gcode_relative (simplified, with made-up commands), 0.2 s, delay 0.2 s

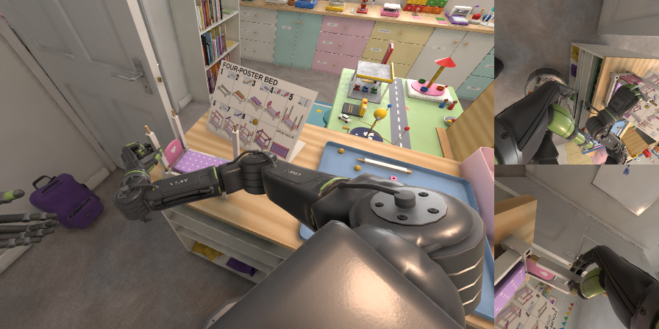R 615 -88 164, 53 -83 -18, 84 54 0, 14, tips 15 30 124, 23 59 126, 6 60 126, -10 43 57, -22 42 52. L 504 175 247, -24 -96 -18, -18 -14 97, 96, tips 15 12 123, 21 -106 124, 4 -106 125, -13 -107 122, -28 -104 102. Base. Head -37 49. Camera 86 -45 618, 51 -39 -76, -61 -80 0

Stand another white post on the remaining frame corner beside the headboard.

T1 G91 G1 X4.2 Y1.9 Z-5.5 A0.7 B0.1 C1.5 S0.0
